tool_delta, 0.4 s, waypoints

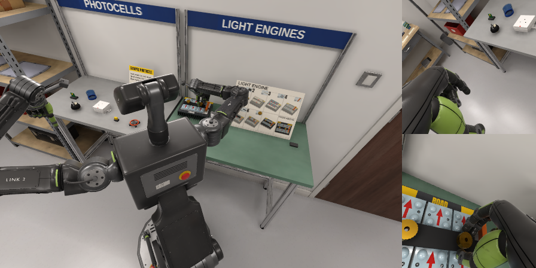R 42 791 1105, 1 100 0, 57 0 82, 29, tips 16 24 124, 23 68 125, 7 68 125, -10 42 59, -22 41 53. L -580 537 592, 1 100 0, 74 -1 -67, 36, tips 15 -12 124, 15 -82 125, 6 -43 74, -10 -40 66, -22 -39 59. Base. Camera 870, 4 70 71, 100 -5 0

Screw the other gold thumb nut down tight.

R499500500500500408492t500505500i500498500m500497500r500498507l500498507 L500501500500500500501i500500500m500500500r500500500l500500500 B500500500
